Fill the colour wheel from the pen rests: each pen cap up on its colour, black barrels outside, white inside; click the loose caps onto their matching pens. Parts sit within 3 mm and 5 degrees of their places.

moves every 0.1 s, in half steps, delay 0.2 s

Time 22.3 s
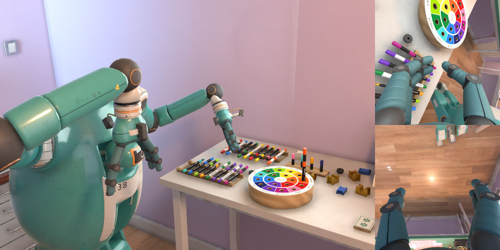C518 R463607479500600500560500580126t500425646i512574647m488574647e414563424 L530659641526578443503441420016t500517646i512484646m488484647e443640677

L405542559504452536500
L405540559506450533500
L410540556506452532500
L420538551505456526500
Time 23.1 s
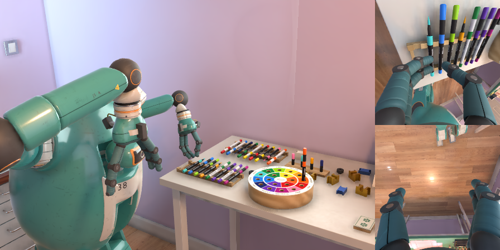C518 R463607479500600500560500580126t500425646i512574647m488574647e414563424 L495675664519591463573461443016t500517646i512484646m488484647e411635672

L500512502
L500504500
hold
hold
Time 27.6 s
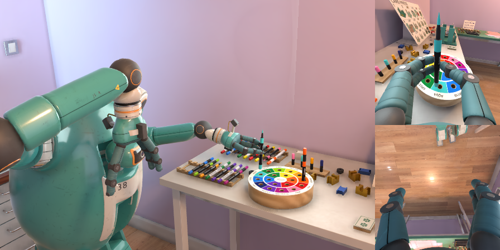C518 R463607479500600500560500580126t500425646i512574647m488574647e414563425 L556655617585519450450498414008t500512645i512487646m488487646e435651668

hold
hold
L498508498502500500500
L497516496504500499500
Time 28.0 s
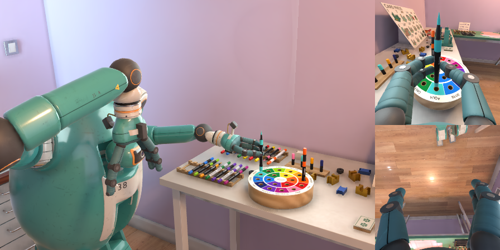C518 R463607479500600500560500580126t500425646i512574647m488574647e414563425 L556655616584517449448500415008t500512645i512487646m488487646e435651668

L498518498
L500516500
L500516500
L500514500
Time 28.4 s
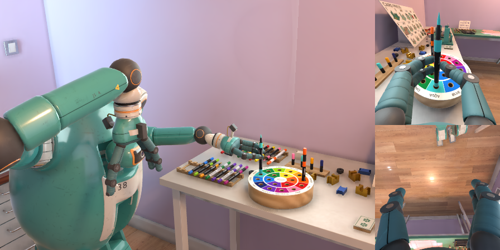C518 R463607479500600500560500580126t500425646i512574647m488574647e414563425 L555658616584518449448501415008t500512645i512487646m488487646e435651668

L500508500t500494498i500505498
hold
hold
L500512498506502513500
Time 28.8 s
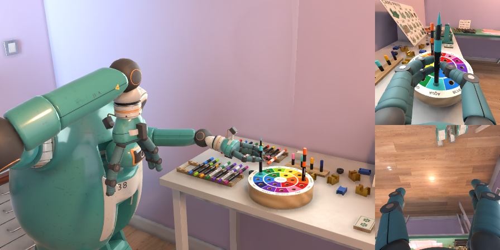C518 R463607479500600500560500580126t500425646i512574647m488574647e414563425 L555660616584518449448501415008t500512646i512487646m488487646e435651668

L500526498515500526500
L502532502517498529500
L500532502515498526500
L500526502512500520500
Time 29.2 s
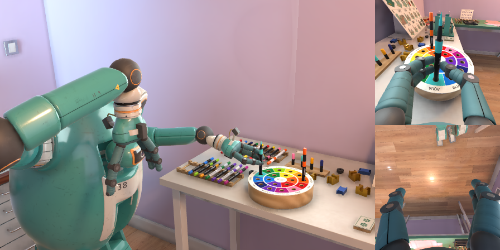C518 R463607479500600500560500580126t500425646i512574647m488574647e414563425 L555665615580534451448501415007t500512646i512487646m488488646e438652667

L500520502508500513500
L500512500505500507500
hold
hold
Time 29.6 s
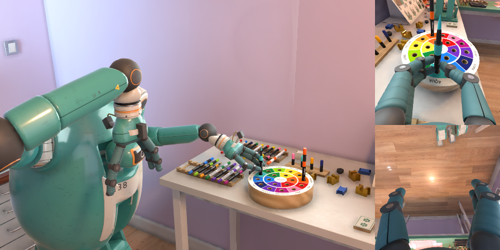C518 R463607479500600500560500580126t500425646i512574647m488574647e414563425 L555670616576545454448501415007t500512646i512487646m488489646e441652667

hold
Lt500497499i500503499m500502500
L500498500t500501500i500501500m500501500
L500494500t500502500i500498500m500498500
L500490500t500503500i500497500m500497500
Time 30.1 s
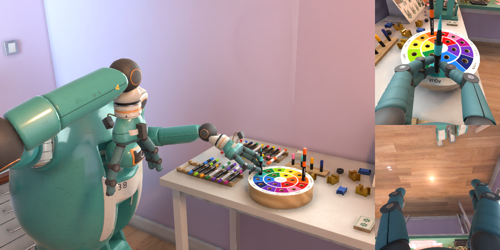C518 R463607479500600500560500580126t500425646i512574647m488574647e414563425 L555670616576546454448501415008t500513646i512487646m488488646e441652667

L500478500i500497500m500496500
L500462500t500503500m500498500
L500440500m500499500
L500418500m500499500
